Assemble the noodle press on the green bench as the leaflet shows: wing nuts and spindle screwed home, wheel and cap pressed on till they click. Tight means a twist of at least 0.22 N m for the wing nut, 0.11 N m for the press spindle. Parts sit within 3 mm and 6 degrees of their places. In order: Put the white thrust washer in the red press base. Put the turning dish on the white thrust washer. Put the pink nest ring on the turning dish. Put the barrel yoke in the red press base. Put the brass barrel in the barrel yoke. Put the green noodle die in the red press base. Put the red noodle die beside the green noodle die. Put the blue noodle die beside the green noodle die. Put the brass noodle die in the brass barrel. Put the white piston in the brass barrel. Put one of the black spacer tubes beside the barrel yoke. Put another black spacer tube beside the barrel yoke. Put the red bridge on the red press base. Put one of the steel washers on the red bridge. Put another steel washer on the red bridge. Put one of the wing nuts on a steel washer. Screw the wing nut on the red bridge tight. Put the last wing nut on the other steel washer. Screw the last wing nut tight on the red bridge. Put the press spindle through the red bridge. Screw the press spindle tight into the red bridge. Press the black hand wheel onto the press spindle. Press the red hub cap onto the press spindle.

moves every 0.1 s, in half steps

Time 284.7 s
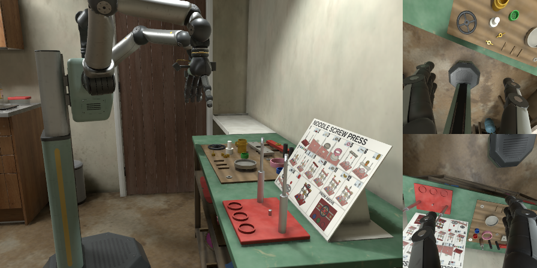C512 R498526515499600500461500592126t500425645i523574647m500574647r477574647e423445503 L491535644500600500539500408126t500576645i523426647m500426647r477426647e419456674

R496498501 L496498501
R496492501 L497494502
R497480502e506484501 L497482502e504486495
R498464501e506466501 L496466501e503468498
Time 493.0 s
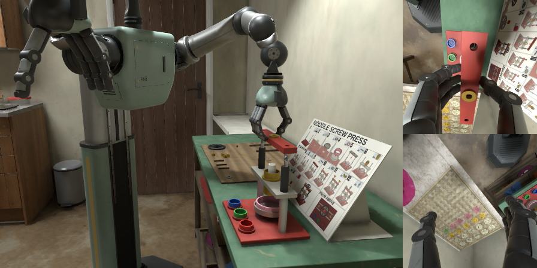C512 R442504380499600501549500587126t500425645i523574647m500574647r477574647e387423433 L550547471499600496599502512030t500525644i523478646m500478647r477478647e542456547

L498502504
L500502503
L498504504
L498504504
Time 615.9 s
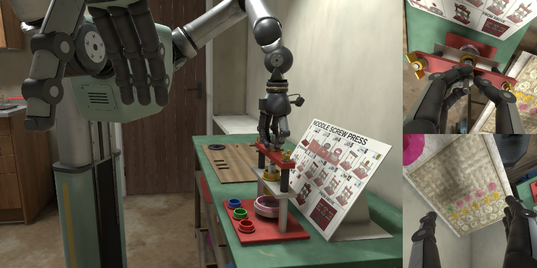C512 R475504323499600501534500594126t500425645i523574647m500574647r477574647e412423365 L552551462500600500530500405024t500515644i523496642m500474647r477496642e541440527

L494498505500538500500
L494498505500538500500e502504499
L495498506500538500500e508512504
L495498506498538501500m500520494
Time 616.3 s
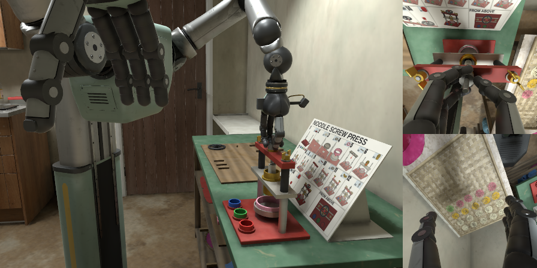C512 R475504323499600501534500594126t500425645i523574647m500574647r477574647e413423365 L551551462501600500502500400024t500515644i523496642m500474647r477496642e542440527

L496498505500538500500
L496498505500538500500
L496498505500528500500
L498498507500518500500
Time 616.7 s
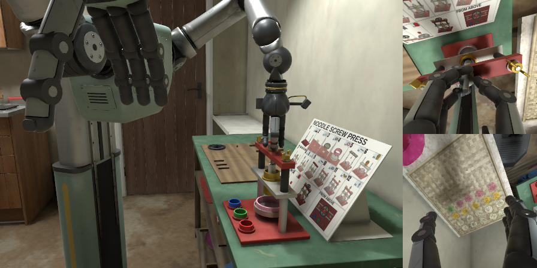C512 R475504323499600501534500594126t500425645i523574647m500574647r477574647e413423365 L551551462500600500478500402024t500515644i523496642m500474647r477496642e541439527

L498498507500516500500
L498498507500514500500
L498498507500514500500
L499498506500514500500
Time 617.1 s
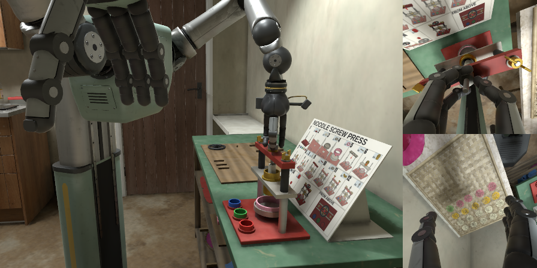C512 R475504323499600501534500594126t500425645i523574647m500574647r477574647e413423365 L551551462500600500469500405024t500515644i523496642m500474647r477496642e541439526

L499498506500514500500
L498498504500496500500
hold
hold
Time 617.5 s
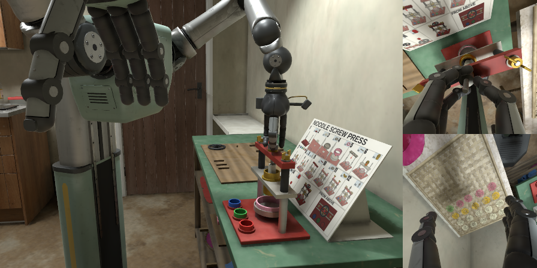C512 R475504323499600501534500594126t500425645i523574647m500574647r477574647e413423365 L551551462500600500469500405024t500515644i523496642m500474647r477496642e541439526

Lt500483493r500501500
hold
Lt500491497m500511498
Lt500500499m500501500r500500499
Lt500501500i500499500m500499500r500499500
hold
Lt500500499i500498500r500498500
Lt500501499i500498500m500499499r500497500
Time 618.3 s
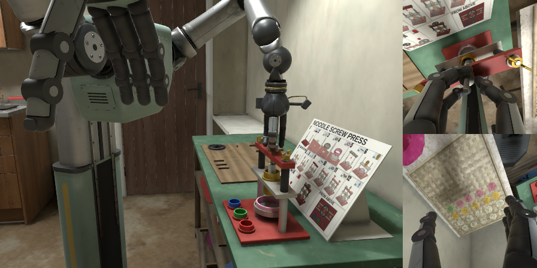C512 R475504323499600501534500594126t500425645i523574647m500574647r477574647e413423365 L551551462500600500468500405028t500518644i523495642m500472647r477496642e541439526

Lt500505500i500494501m500495500r500493501
Lt500510500i500484503m500493500r500483503
Lt500513501i500480504m500492500r500480504
Lt500509501i500483503m500495500r500483503
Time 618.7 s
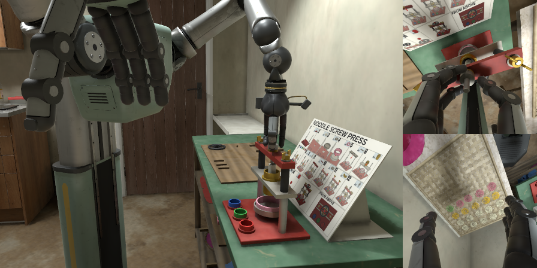C512 R475504323499600501534500594126t500425645i523574647m500574647r477574647e413423365 L551551462500600500468500405042t500525644i523482645m500466647r477482644e541439526

Lm500498500r500490502
Li500495501m500501500r500495501
Lm500502499
Li500498500m500503499
Li500499500m500503500r500499500
Lm500503500
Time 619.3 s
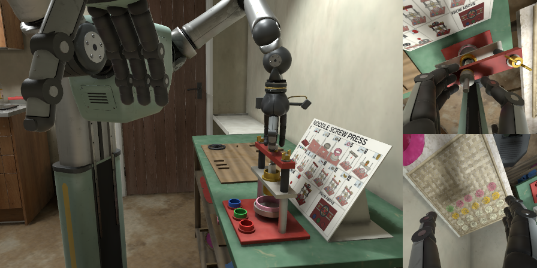C512 R475504323499600501534500594126t500425645i523574647m500574647r477574647e413423365 L551551462500600500468500405046t500530645i523471647m500467646r477472646e541439526

Lm500503500
Lm500503500
Lm500503500
L500486503
L500462503
